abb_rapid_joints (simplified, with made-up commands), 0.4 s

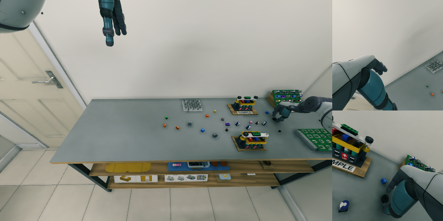R joints 67 68 -55 58 80 -40 0, 742 -791 28, 0 0 -100, 97 -25 0, 21, tips 21 29 153, 23 86 155, 8 55 93. L joints 110 42 -50 113 69 -111 57, 655 159 553, 0 0 -100, -100 0 0, 119, tips 21 14 152, 30 -130 154, 6 -130 154. Torso joints 497. Base. Camera 187 -2 648, 72 -1 -70, -2 -100 0
T_ROB_R: MoveAbsJ [66.8,67.9,-54.5,57.7,80.0,-39.7,0.3], v10, fine, tool0;
T_ROB_R: g_MoveTo 20.7;
T_ROB_R: Set_thumb [21.1,29.3,153.4];
T_ROB_R: Set_index [22.9,86.1,154.7];
T_ROB_R: Set_middle [8.1,54.8,93.0];
T_ROB_L: MoveAbsJ [110.4,42.2,-50.1,113.1,68.9,-111.2,57.3], v10, fine, tool0;
T_ROB_L: g_MoveTo 119.0;
T_ROB_L: Set_thumb [21.5,13.6,151.9];
T_ROB_L: Set_index [29.9,-129.6,153.6];
T_ROB_L: Set_middle [5.8,-130.1,154.5];
Set_torso [497.1];
Set_base [0.0,0.0,0.0];

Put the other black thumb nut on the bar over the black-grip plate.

T_ROB_R: MoveAbsJ [66.3,67.3,-54.4,56.9,80.1,-38.9,-0.2], v20, fine, tool0;
T_ROB_R: g_MoveTo 21.1;
T_ROB_R: Set_thumb [20.9,29.7,153.3];
T_ROB_R: Set_index [22.7,86.3,154.7];
T_ROB_R: Set_middle [8.0,54.7,93.0];
